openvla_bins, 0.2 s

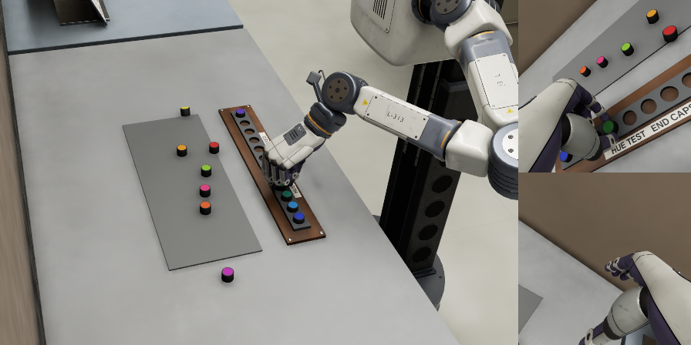R -251 -398 1334, -5 77 63, -94 17 -29, 96, tips 15 -12 123, 21 106 124, 4 106 125, -13 107 122, -28 104 102. L 43 18 1334, -5 77 63, 94 -17 28, 8, tips 15 -30 124, 15 -63 126, 6 -44 68, -10 -41 60, -21 -41 55. Camera 887, 5 -77 -63

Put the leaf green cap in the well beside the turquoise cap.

128 128 128 128 128 128 255 128 128 128 128 128 128 128 128 128 128 128 128 128 128 128 128 128 128 128 128 128 0 128 130 129 127 126 129 128 128 128 128 128 128 128 128 128
